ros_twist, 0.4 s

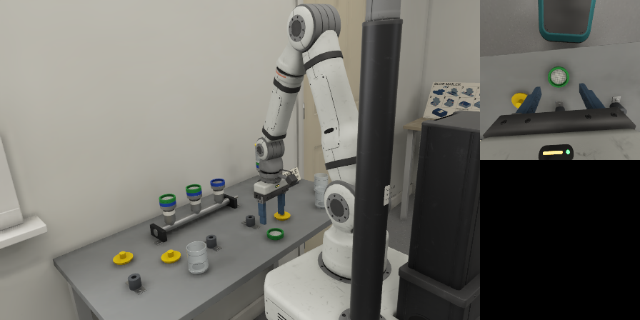R 391 -30 77, 0 0 -100, -15 99 0, 76. Base. Camera -382 613 585, 78 -54 -30, -58 -81 -6

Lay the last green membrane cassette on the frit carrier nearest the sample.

twist: {linear: {x: -0.008, y: -0.005, z: -0.045}, angular: {x: 0.00, y: 0.00, z: 0.00}}
gripper: {position: 0.076}
cmd_vel: {linear: {x: 0.000, y: 0.000}, angular: {z: 0.000}}
